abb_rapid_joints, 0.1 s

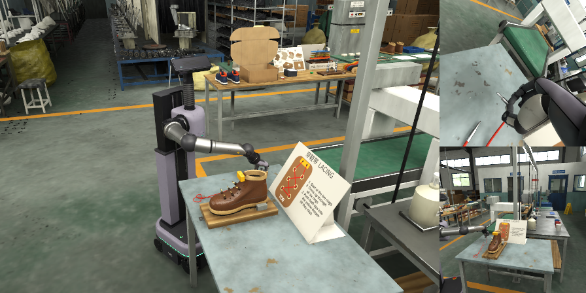R joints 98 26 73 84 -73 -41 -13, 549 54 41, 0 0 -100, 44 90 0, 0, tips 15 32 91, 16 44 92, 6 37 58, -8 35 51. Torso joints 677. Base. Camera 1423 -1220 968, -61 66 -44, 74 68 -1
MoveAbsJ [98.1,26.4,72.6,84.0,-73.2,-40.6,-12.9], vmax, fine, tool0;
g_MoveTo 0.0;
Set_thumb [14.8,31.6,90.6];
Set_index [16.2,43.6,91.6];
Set_middle [5.6,36.8,57.5];
Set_ring [-8.4,34.6,50.9];
Set_torso [676.7];
Set_base [0.0,0.0,0.0];

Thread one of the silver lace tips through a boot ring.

MoveAbsJ [109.3,32.4,63.5,98.3,-89.6,-35.8,24.4], vmax, fine, tool0;
Set_thumb [15.2,34.0,89.3];
Set_index [16.6,41.3,90.2];
Set_middle [5.5,36.8,57.7];
Set_ring [-8.4,34.2,51.2];
Set_base [-0.1,-0.1,0.0];
